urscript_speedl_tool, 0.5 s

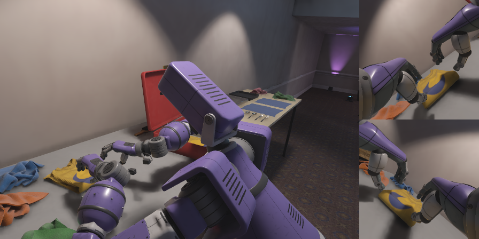R -248 519 935, -58 81 9, -80 -59 11, 42, tips 15 19 124, 21 75 125, 4 75 125, -12 76 122. L -295 518 840, -43 81 41, 58 59 -56, 42, tips 15 -18 124, 21 -75 125, 4 -75 126, -12 -75 122. Base. Camera 604, 3 31 95, 100 -9 0

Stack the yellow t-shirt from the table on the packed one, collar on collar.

speedl(in_tool([0.004, -0.035, 0.026, -0.26, -0.04, 0.08]), a=5) # right
rq_move(144) # right
set_thumb([0.000, 0.000, 0.000]) # right
set_index([0.000, 0.000, 0.000]) # right
set_middle([0.000, 0.000, 0.000]) # right
set_ring([0.000, 0.000, 0.000]) # right
speedl(in_tool([0.002, 0.036, 0.026, 0.26, -0.05, -0.07]), a=5) # left
rq_move(143) # left
set_thumb([0.000, 0.000, 0.000]) # left
set_index([0.000, 0.000, 0.000]) # left
set_middle([0.000, 0.000, 0.000]) # left
set_ring([0.000, 0.000, 0.000]) # left
set_base([0.000, 0.000, 0.000])
